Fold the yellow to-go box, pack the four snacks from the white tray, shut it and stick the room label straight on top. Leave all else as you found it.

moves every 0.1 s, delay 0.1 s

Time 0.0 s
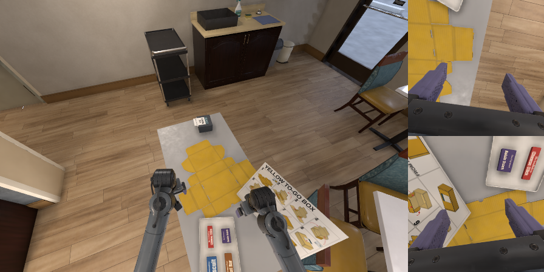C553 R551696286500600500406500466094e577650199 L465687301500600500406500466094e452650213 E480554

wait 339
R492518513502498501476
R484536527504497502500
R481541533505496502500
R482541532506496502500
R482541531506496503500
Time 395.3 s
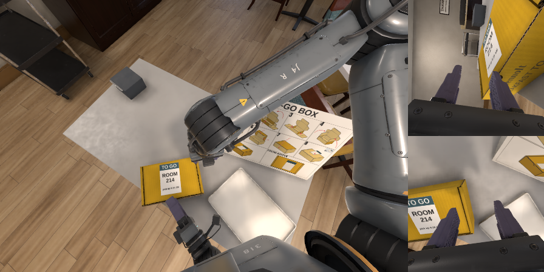C568 R501634282500600500598500519060e563537310 L471644248439512579503599487049e468630134 E480569

L499494493
L501496485
L504503480
L503514487
L500521499
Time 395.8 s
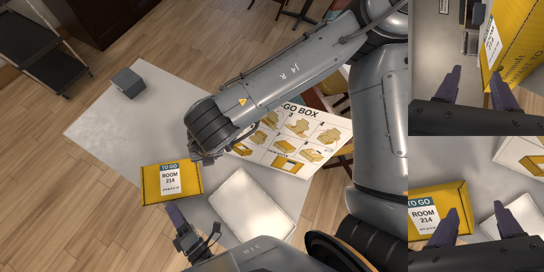C568 R501634282500600500598500519060e563537310 L472644241440513579503599486050e466627130 E480569

L498516510500500500500
L497507515
L497502515
L497500514
L497500513
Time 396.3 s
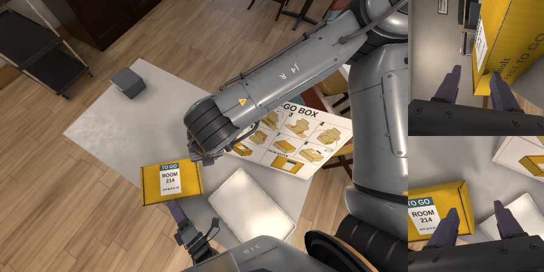C568 R501634282500600500598500519060e563537310 L470649248440512579503599486050e468630135 E480569

L497500513
L498500513
R497501500500500500470 L498500513
R478504499 L497500512
R457506497 L497500512
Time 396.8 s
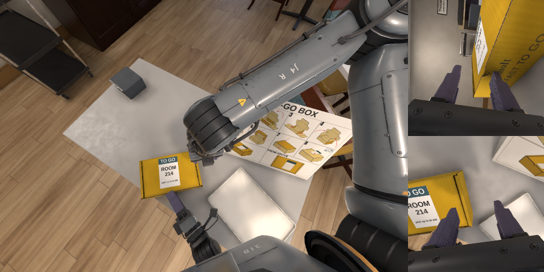C568 R499634282500600500598500519060e559537310 L469649254440512579503599486050e469634139 E480569

R447508496 L496500513
R446508496 L498500510
R448508496e452507486 L502499493
R452508496e457505484 L505498477
R470506497 L504499479
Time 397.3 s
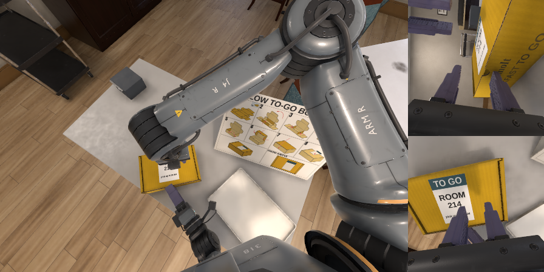C568 R471639280500600500598500519030e533542304 L469649256440512579503599486050e469633138 E480569

R490502499
hold
hold
R499500499
hold
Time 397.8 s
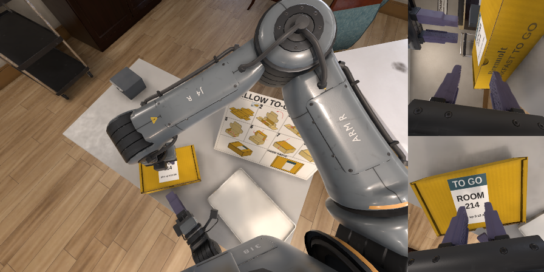C568 R466640280500600500598500519030e530542303 L470649252440512579503599486050e469632137 E480569

L500501500
hold
hold
L499500500
hold
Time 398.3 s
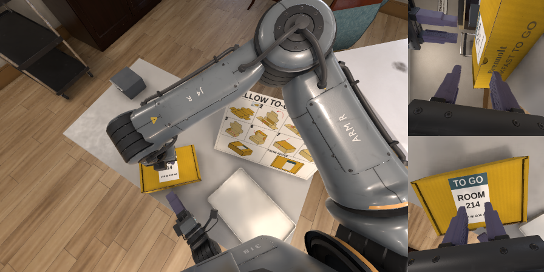C568 R466640280500600500598500519030e530542303 L469649252440512579503599486050e469632137 E480569

L500500500
R499511499 L503493488
R497530496500499500500 L507480467500499500500
R497534494500498500500 L507479463
R499522496 L503489479500499500500
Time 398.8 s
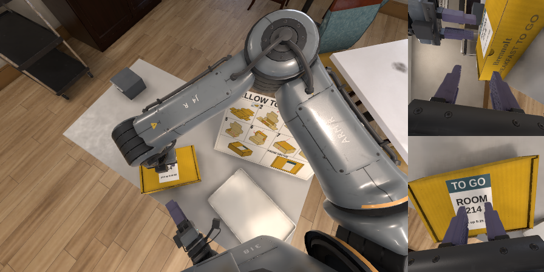C568 R465649279500600500598500521030e527548303 L471643242439513578503599486050e467626130 E480569

R500511501500500500500
R500507503
R500505500
L500500499
R500500499
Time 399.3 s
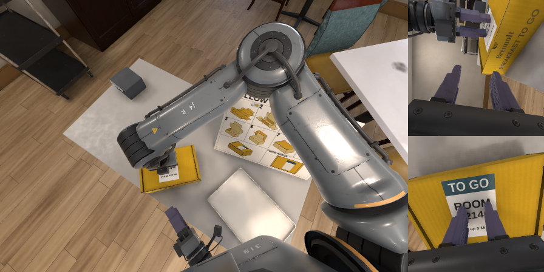C568 R465652279500600500598500521030e526550303 L472642241439512578503599487050e467625129 E480569

R500492499
R502489490
R506495475
R507503472
R503507484
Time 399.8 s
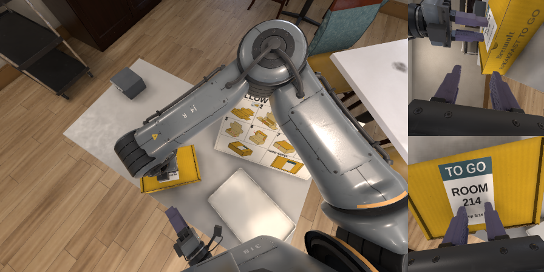C568 R467650270500600500598500521030e526550302 L472642240439512578503599486050e467625129 E480569

R500508497e496502498
R500507501
R500505500
hold
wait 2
R503479500
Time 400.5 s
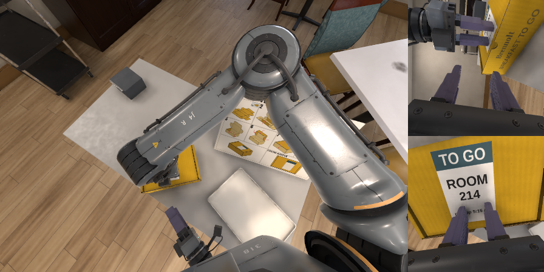C568 R467653270500600500598500521030e524550302 L472642241439512578503599487050e467625129 E480569

R509458502500500500530
R526460509
R544474514
R553483516e553485515
R554487517e556487512
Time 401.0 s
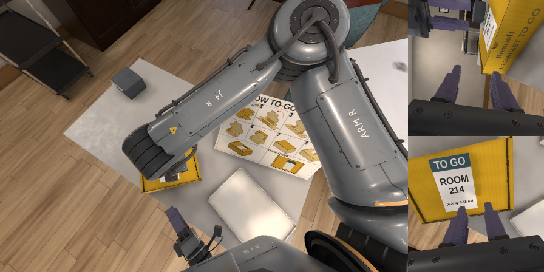C568 R481637274499600501598500521030e544539307 L472642241439512578503599487050e467625129 E480569

R554489517e558491509
R551490516e556493505 L500500500
R532494509
hold
R499500500
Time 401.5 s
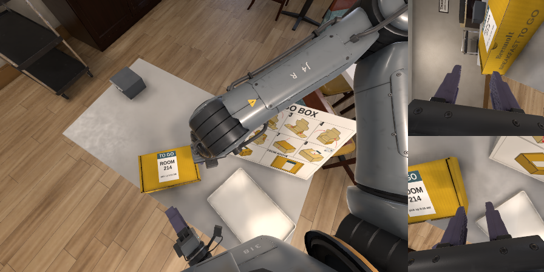C568 R504631281500600500598500521048e566536310 L472642241439513578503599487050e467625129 E480569

hold
hold
hold
hold
hold
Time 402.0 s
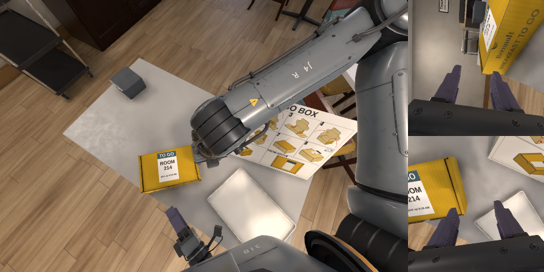C568 R504631281500600500598500521060e566536310 L472642241439512578503599487050e467625129 E480569

hold
hold
hold
hold
hold
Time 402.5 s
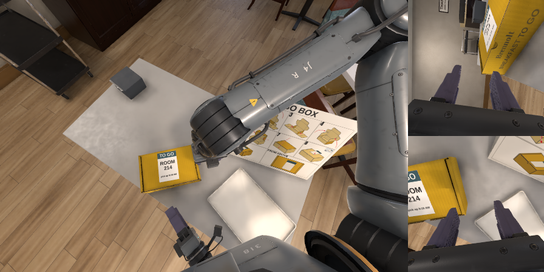C568 R504631281500600500598500521060e566536310 L472642241439512578503599486050e467625129 E480569

hold
hold
hold
hold
hold
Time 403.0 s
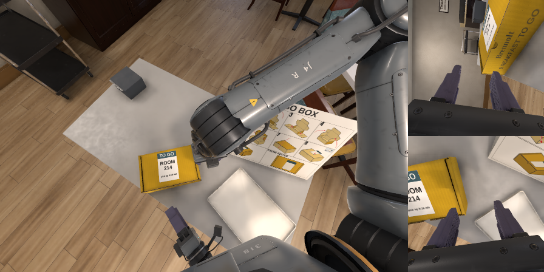C568 R504631281500600500598500521060e566536310 L472642241439512578503599486050e467625129 E480569

done
